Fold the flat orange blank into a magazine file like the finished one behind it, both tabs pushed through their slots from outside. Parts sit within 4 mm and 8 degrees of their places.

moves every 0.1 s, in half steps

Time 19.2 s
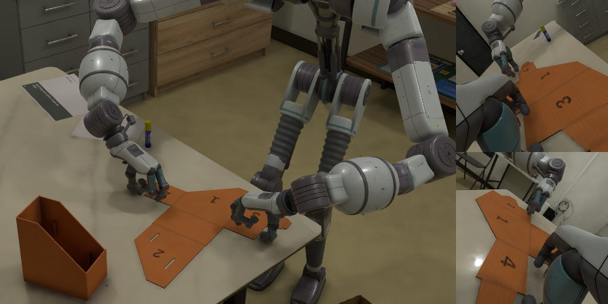C532 R462783646515598487576480439034t522521638i523596642m508554593e422697770 L533781612482598509586520453035t523480639i523404641m508446593e656741649

R510508497t501496503 L487508506t499502502
R513508494 L484508508
R515510493t502498503 L484508508
R515512493t502499502 L487508506
R513512494 L489510504
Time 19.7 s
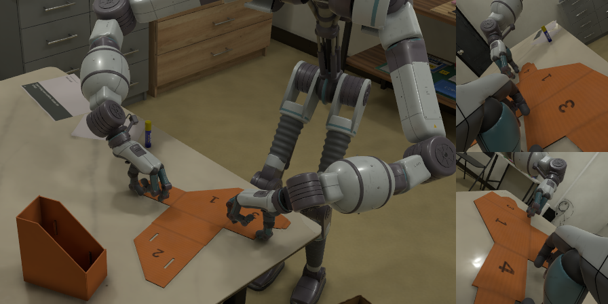C532 R464782645515598487577481439037t522518641i523596642m508554593e422697770 L530781613483598509586520453036t522481640i523404641m508446593e655741649

R511506496t503500501
R508500498t503501501 L495510503t500499501
R508492498t504502500
R508484498t504503499
R509476495t503505498
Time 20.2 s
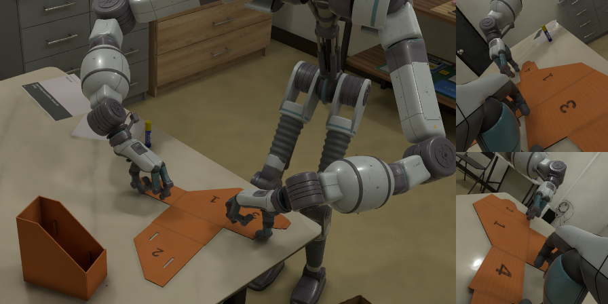C532 R465779645515598487577480439040t524516642i523596642m508554593e422696770 L530781613483598509586519453037t523482640i523404641m508446593e655741649

R510470494t502506497e496484500 Lt500498500
R515466491t501507497e495480499
R520462490t500507496
R525464487t500508496 Lt500497500
R528468485t500508496
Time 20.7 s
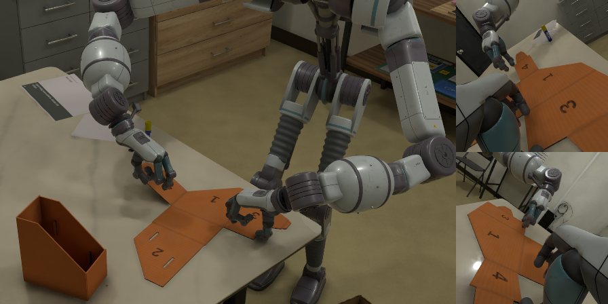C532 R467770644515598487577480439037t524518641i523596642m508554593e420692770 L530781613483598509586519453037t523482640i523404641m508446593e654741649

R531472481t500508496
R534478482 Lt500496500
R527492486t499506498 L495504503t500496499
R515504491 L495496503
Rt499501501 L495488503t500496499
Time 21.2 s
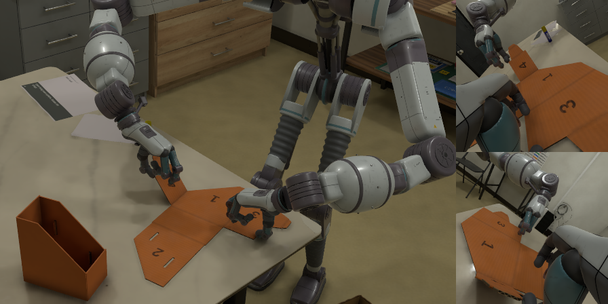C532 R471765641515598488577481439032t523523637i523596642m508554593e420689768 L530780613483598510586520453037t523482641i523404641m508446593e654741649

L493480504t500495499
L491474505
Rt500502502 L490470506t499494498
L485466507
Rt500502502 L480462510t498493497
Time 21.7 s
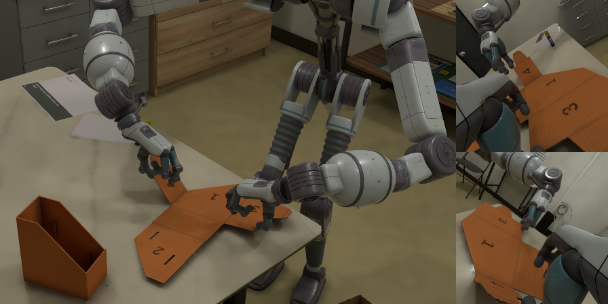C532 R471764641515598488577481439036t522520639i523596642m508554593e420689768 L529773614483598510586520453038t524483641i523404641m508446593e654740648

L472458515501502502500t498492497
Rt501503502 L465458519
L460462522t498491496
R503516498 L461470521t498492496
R495526503t501505500 L485500509t497493497
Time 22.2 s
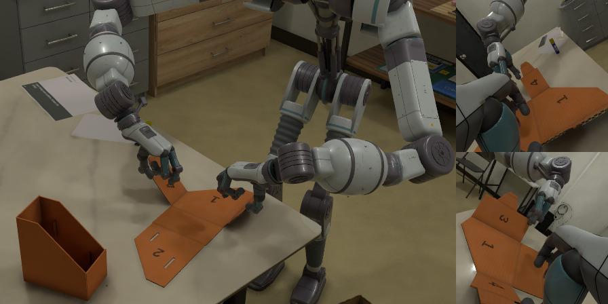C532 R470765642515598488577481439038t523517641i523596642m508554593e420689768 L522762618483598509586520452032t523477638i523404641m508446593e650738644

R484536508t501506500 L515528491
R481544511t501507499e503516512 L533552480t498498500
R483542510 L531554481t499499501
R480528510 L526536485t499499501
R478510511t501504499i501498497 L524512486t500499500i500502497
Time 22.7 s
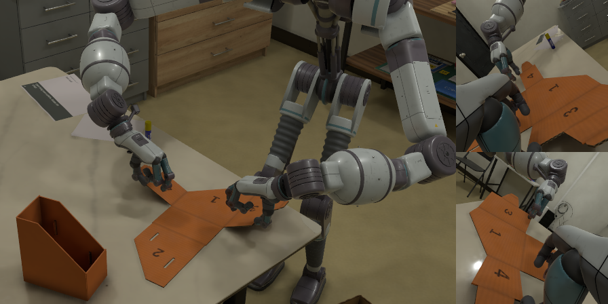C532 R465773645516598487577480439033t523522640i523596641m508554593e420692770 L530771614482598510585521452032t522477638i523404641m508446593e654739647

R481486511t500502500i500498500m500500499 L523486491501500502500t501498500i500502500
R487474517498500497500t500502499i501495499m500500497 L524474497t502497499i501505500m500500498
R489474521498496497500t500503499m500500496 L526474505502500503500t502496499i501505500m500500496
R486482523497494495500t501500495i501499494m500500501 L530480507503500505500t501500496i501501495m500500501
R484488524496494493500t501501494i501499495 L535488512505500509500t501499496i501501495
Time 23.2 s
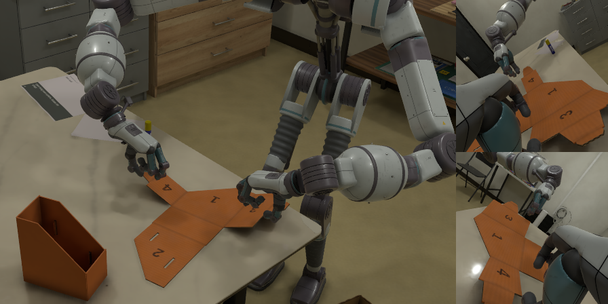C532 R461768649519597485577476442028t524524637i525591637m508554591e420691776 L536766614479597511585524453027t524474635i525409637m508446591e660738648

R483492526495494491500t501502495i501498496 L538492512505500509500t500498497i500502496
R483494529495492491500t500506498i500497500 L543496516505500509500t500498499i500503499
R485498533495490491500t500503499i500495500e500502523 L544498518505500509500t500497500i500505500
R485500533494490490500t500505500i500495500e500502523 L547502520508500509500t500496500i500505500
R484504535494490490500t500505500i501495500 L549502519509500511500t500494500i500505500e553498529
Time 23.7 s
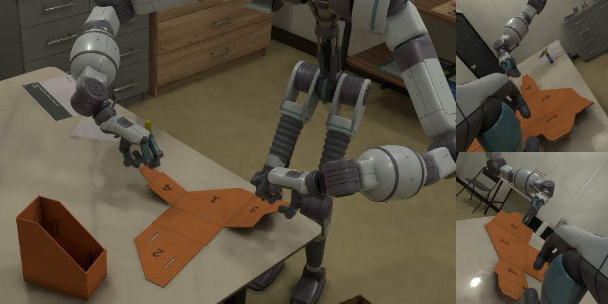C532 R457766657528594482579467449020t524530633i525585635m508554593e420692783 L547765618471594516582533454019t524470633i525415635m508446593e672738654

R482508536493490488500t500508500i501495500 L550506521507500512500t500492500i500505500e555498532
R481506535493490488500t500508500i501495500 L548506522507500512500t500492500i500505500
R485508530497492490500i500495500 L542508519506500510500i501505500
R491506520496494493500t500499500i500496500 L529504513504502507500t500501500i500504500
R496504509t500499500 L515504505t500501500i500503500
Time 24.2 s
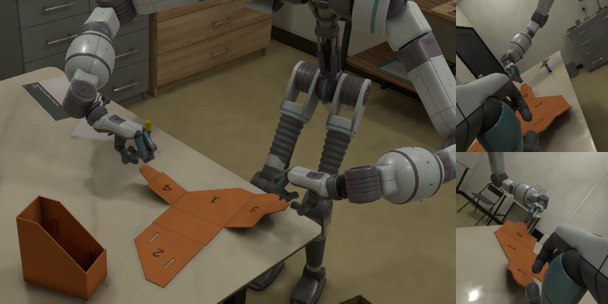C532 R454767664537591479579458456009t524537633i526578635m508554593e420694788 L557765623463591520579542456009t524463634i526422636m508446593e684738662

Rt500500499 Lt500499500
R500500500t500501499i500497499m500500499 L500502500502500499500t501499499i501504499m500500499
Rt500506497i501492497m500500496 Lt501494497i501507497m500500496
Rt500499500i500499500m500500501 Lt500499500i500499500m501500500
Rt500500501i500503501m500500502 Lm500500501
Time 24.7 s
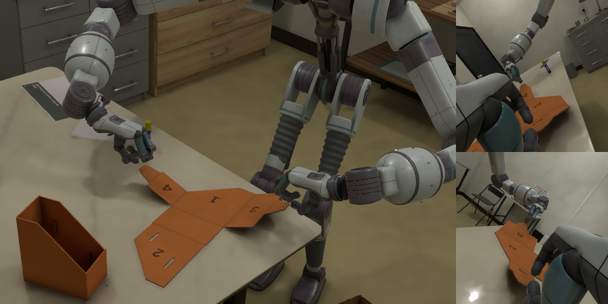C532 R454767664537591479579458456004t524540632i527574634m508554592e420695788 L557766623463591521579542456004t525460632i527425634m509446592e684738662

R501508502m500500502 L498506501
R505520504 L497514499500502500500
R505540504500502500500 L496534500
R503558501 L496560500
R503560498e508522486 L495566503
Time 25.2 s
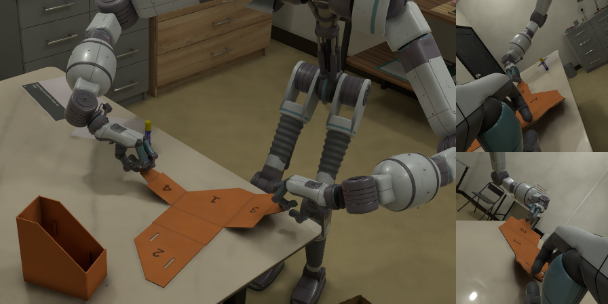C532 R455777665537591479579458456007t524539633i527578635m508554593e422698788 L556775623463591521579542455006t524461633i526422635m508446593e682741663

R509540495 L491546505
R510522494502500503500 L491524505498500497500
R508520498505500509500 L494520506495500491500
R506520499509500515500i499500500 L496518505491500485500
R503520498513500522500 L495520503487500478500
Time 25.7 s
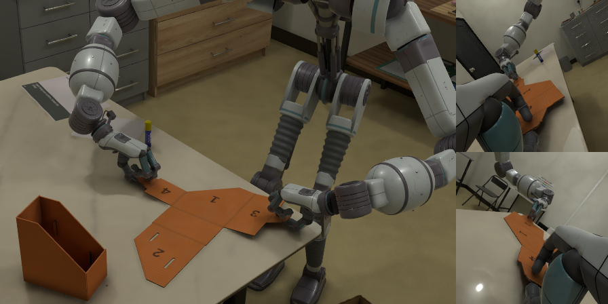C532 R457783664530594483582465454009t524537634i526577635m508554593e422699784 L555781624470594518581535454008t524463634i526423635m508446593e681742664

R505520497518500529500 L495520503482500471500
R503518498518500534500t500503499 L497518502480500467500t500497499
R503516498517502532500t500500499i499503501 L496512500481498469500t500499498i499497501
R504514495515504528500t500500499e491470477 L496508500485496474500
R502512496513504522500i499504503e493476476 L494502501488496479500i499496502
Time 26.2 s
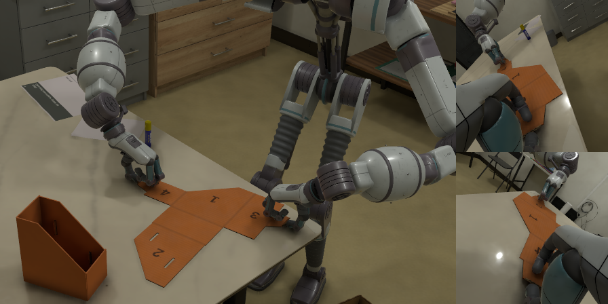C532 R456785664506600496586493450009t524536634i527577632m508554593e420693779 L555784624493600504587508452010t524464634i527423633m508446593e678738657

R501512497510502517500i498505504e496482481 L494498501490498483500i499495503
R499510498506502510500i498506505 L492498502491500485500i499495504
Ri498507506 L492496502490500483500i498494504
Ri498508506 L490498503491500485500t501497498i498494504
R499510498501500502500t501502499i498508506 L489498504492500486500i498494504
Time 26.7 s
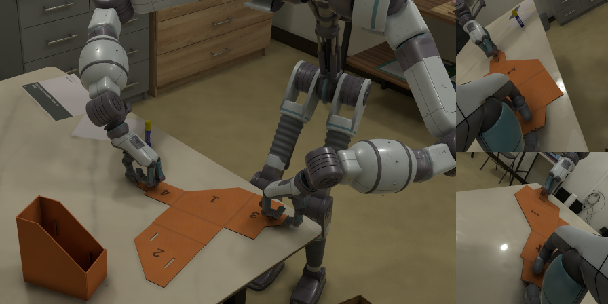C532 R456785664500600500586500449010t524536634i527577633m508554593e419690777 L554783624506600496588493452011t524465634i526421635m508446593e674736653

Ri498509506 L487502506
L485502507499500498500
Ri497510506 L485504507505500509500t500496498i499496503
L485506507513500522500i499497502
R502510499499500498500t500503498i497511506 L489508504518500529500
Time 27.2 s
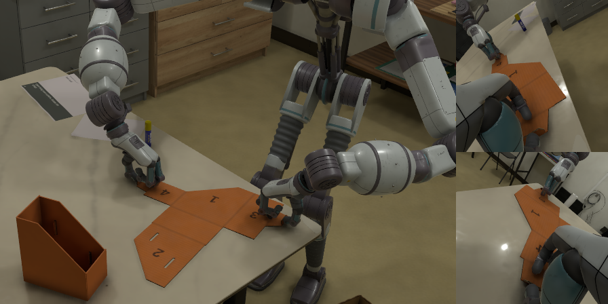C532 R456785664500600500586500449010t524536634i526577634m508554593e419690777 L552783626499600501588501452016t525467634i525416638m508446593e674737654

R503506498496500493500i497512507 L490510503519498531500t499493497i500502499
R503504498 L490508503514498524500i500503498
R505502497502500503500i497511505 Lt499495498i501504498
R507502496507500512500 Lt500494498i501506497m500500499
R509502495510500517500i498508503 Lm500500497
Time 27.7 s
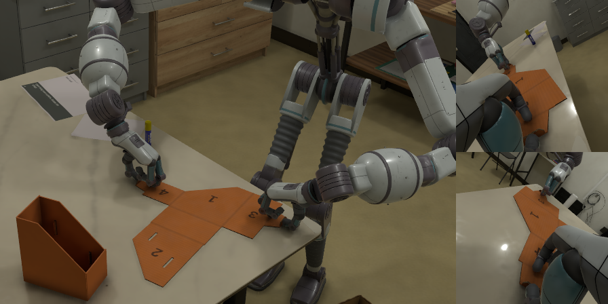C532 R456784664499600501586501449013t524536633i525583637m508554593e419690777 L551783626486599508587516453014t524468633i526422635m508446592e677740659

R510504494510500517500i498506502 Lm500500496
R514504492508500514500t501504499i499505502 Lt500494499
R515506493i499503501 Lm500500498
R516506492501500502500t501505498i501496498 Lt499496499i499497501m500500503
R516508492495500491500t500506498i501493497m500500497 Lt499495499m500500503
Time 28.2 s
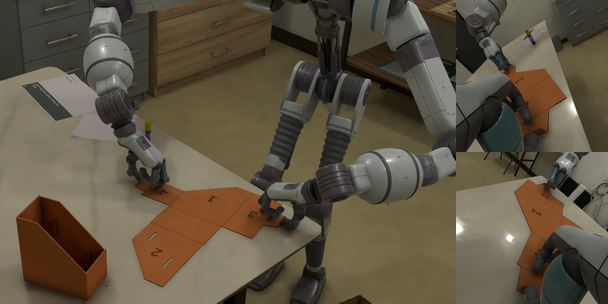C532 R459784663492600504585509449013t525535633i525583636m508554593e419688773 L551784626486599508587516453011t524465633i526422635m508446590e677740659

R515508493487498478500i501493497m500500496 Lt499495499
R505508497484500470500m500500496e505526527 Lm500500502
R500510500483500468500t500502500i500498499m500500497e507530526
R498510501486500476500i500498499m500500497e506526522 Li500499501
R498508501492500486500t500496502i499503501m500499504
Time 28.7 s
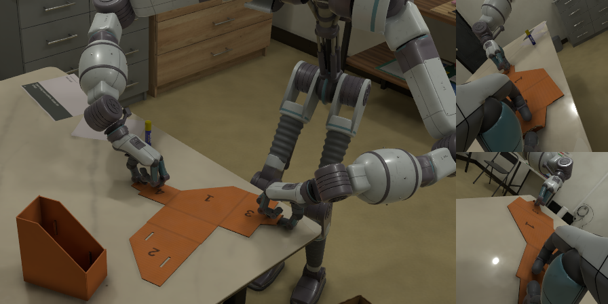C532 R461785661513599492585485450005t524540632i527576634m509554587e420694778 L551784626486599508587516453010t524464633i526420635m508446593e677740659

R500506500m500500506 L498500501498500497500i500499500
Rt500494502 L497498502494500490500
Rt500495502 L494494501490502483500t500499499i499498500
Rt500495502 L492490502488500479500
Rt500495503 L494480501490500483500t500503500i499495501
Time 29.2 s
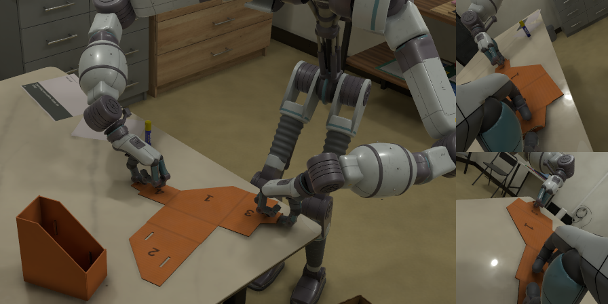C532 R461785661514599492585484450009t524538632i526580635m509554593e420694778 L550782627497600501588503453012t524464633i526419635m508446593e674738655

L497464502e494480475
Rt500495503 L507450496501502502500t500503500i499496501
L524444486507504512500t501502499i500499500
Rt500494503 L533450480508504514500t500501500i500501500
L531462481507502508500
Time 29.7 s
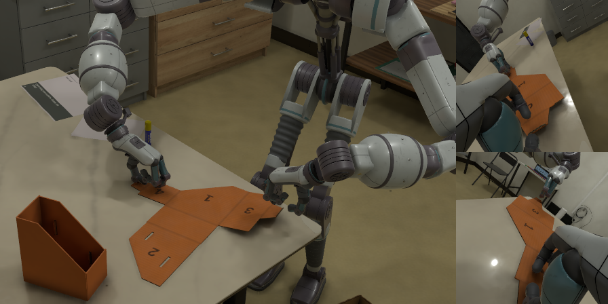C532 R461784661513599492585485450010t524537633i526580635m509554593e420694778 L555770624492600504587508451017t524468633i525415636m508446593e678733652

L520476486
L508488493i500501499
hold
Li500501500
R497508502501500502500t499493503
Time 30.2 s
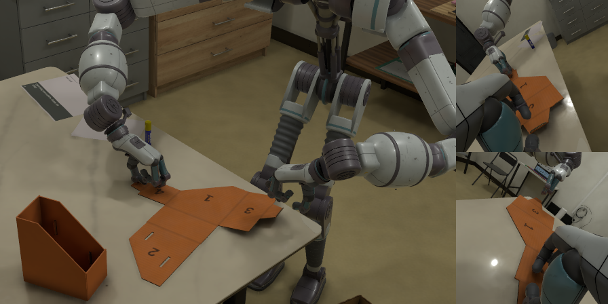C532 R461784661513599492585485450010t524537633i526580635m509554593e420694778 L557767623492600505587509451016t524468633i525416635m508446593e680731652

R498504501505500509500
R500500500509500515500t500492503i500501500
R502496499511500519500t500493502
R502484499509500515500t500493501i500503500
R502466499
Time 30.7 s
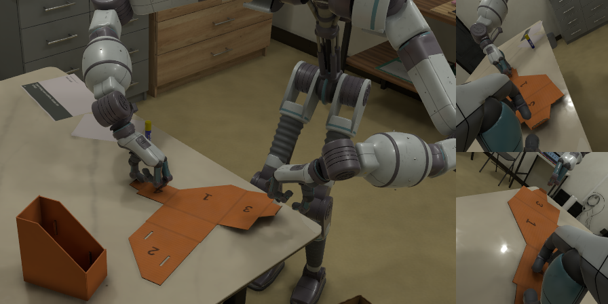C532 R461782661500600500586500449020t524528636i526582635m509554593e419690775 L556768623492600505587509451016t524468633i525417636m508446593e680731652

R491448505498498497500t500501499e493474516
R479442515493496488500t500505498 L500500500
R467446520492496486500
R469462519
R478476511
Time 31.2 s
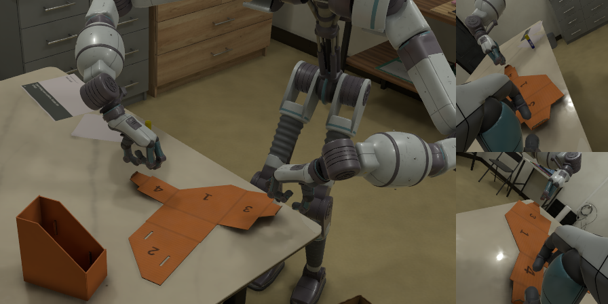C532 R456770665507600495587491451017t524532634i526583635m509554593e418685782 L556768623492600505587509451016t524468633i525417636m508446593e680731652

R490490503
R498498501
R500500500
hold
R494508501502500503500 L498508504499500498500i500501500
